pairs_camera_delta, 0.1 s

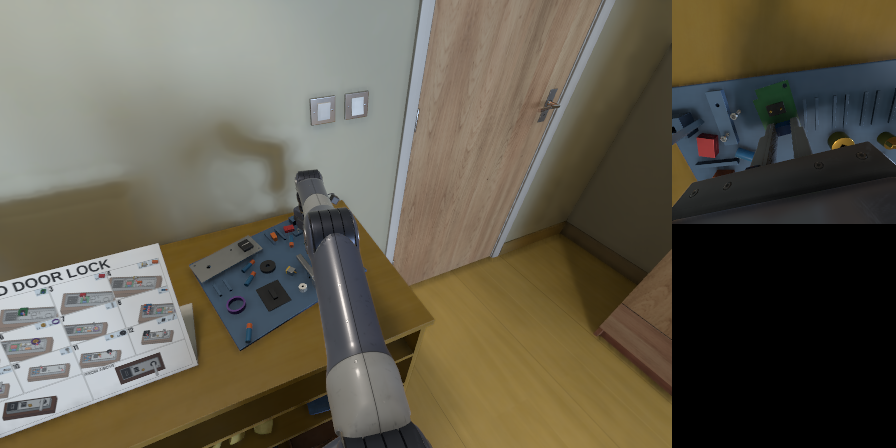R -76 57 1039, 0 78 63, 75 42 -51, 21. Base. Camera 734, 0 -77 -64

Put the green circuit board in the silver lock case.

position x=+0 y=-7 z=-6 grip=-20
